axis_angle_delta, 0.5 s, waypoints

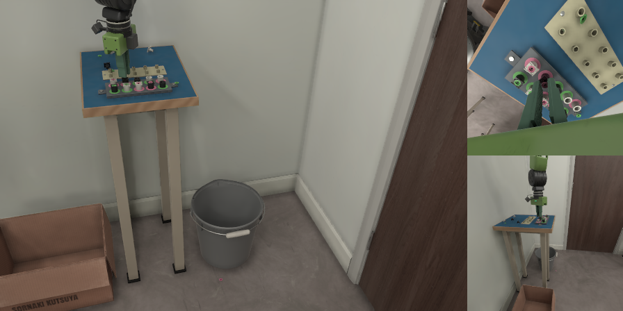R 844 -35 834, 0 0 -100, 97 25 0, 12. Camera -46 -848 1401, 73 37 -58, 47 -88 4

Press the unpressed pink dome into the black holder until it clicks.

position: 0.1 -0.1 -0.8; rotation: 0.00 -0.07 1.00 0.2; gripper: 1.0
